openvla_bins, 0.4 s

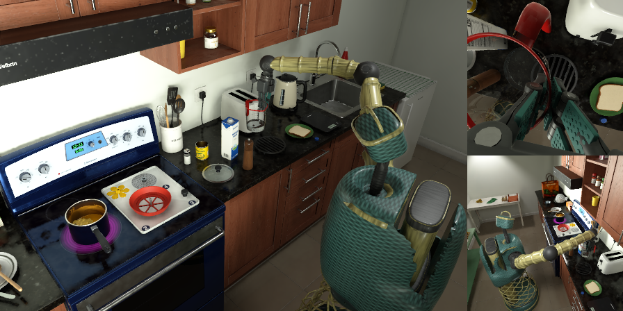R 161 -271 2109, -6 84 53, 76 -31 58, 8. Base. Camera 1224, 2 -82 -57

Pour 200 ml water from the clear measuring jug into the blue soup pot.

73 141 181 129 134 132 0 128 128 128
